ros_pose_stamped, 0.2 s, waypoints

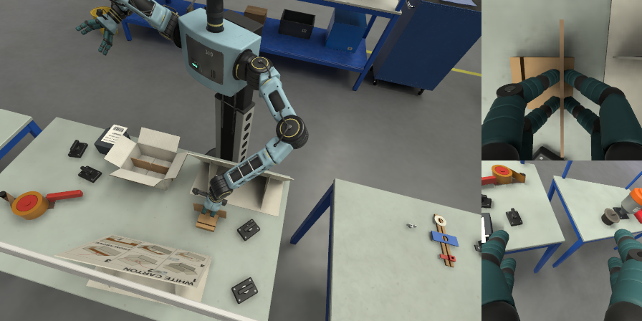R 295 -527 1189, 86 -16 -49, 4 -92 38, 112, tips 19 -66 131, 19 66 131, -19 66 131, -19 -66 131. L 458 323 863, 9 -20 -97, -92 -40 0, 1, tips 19 9 131, 19 -9 131, -19 -8 132, -19 9 132. Base. Camera 762 636 1835, -49 -31 -81, -62 78 8
right_pose: {position: {x: 0.2950, y: -0.5270, z: 1.1887}, orientation: {x: 0.854, y: 0.115, z: 0.481, w: 0.159}}
right_gripper: {position: 0.1117}
right_thumb: {thumb_x: 0.0186, thumb_y: -0.0659, thumb_z: 0.1312}
right_index: {index_x: 0.0186, index_y: 0.0657, index_z: 0.1312}
right_middle: {middle_x: -0.0186, middle_y: 0.0657, middle_z: 0.1312}
right_ring: {ring_x: -0.0186, ring_y: -0.0657, ring_z: 0.1312}
left_pose: {position: {x: 0.4582, y: 0.3234, z: 0.8629}, orientation: {x: 0.832, y: -0.543, z: 0.096, w: 0.061}}
left_gripper: {position: 0.0012}
left_thumb: {thumb_x: 0.0186, thumb_y: 0.0086, thumb_z: 0.1312}
left_index: {index_x: 0.0186, index_y: -0.0088, index_z: 0.1313}
left_middle: {middle_x: -0.0186, middle_y: -0.0080, middle_z: 0.1321}
left_ring: {ring_x: -0.0186, ring_y: 0.0090, ring_z: 0.1317}
base: {forward: 0.0000, left: 0.0000, turn_left: 0.000}

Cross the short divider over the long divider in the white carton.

right_pose: {position: {x: 0.2953, y: -0.5270, z: 1.1887}, orientation: {x: 0.854, y: 0.115, z: 0.481, w: 0.159}}
left_pose: {position: {x: 0.4583, y: 0.3227, z: 0.8881}, orientation: {x: 0.834, y: -0.540, z: 0.096, w: 0.061}}
left_gripper: {position: 0.0000}
left_thumb: {thumb_x: 0.0186, thumb_y: 0.0006, thumb_z: 0.1272}
left_index: {index_x: 0.0186, index_y: 0.0052, index_z: 0.1243}
left_middle: {middle_x: -0.0186, middle_y: 0.0090, middle_z: 0.1241}
left_ring: {ring_x: -0.0186, ring_y: -0.0070, ring_z: 0.1237}
base: {forward: -0.0001, left: 0.0001, turn_left: 0.000}
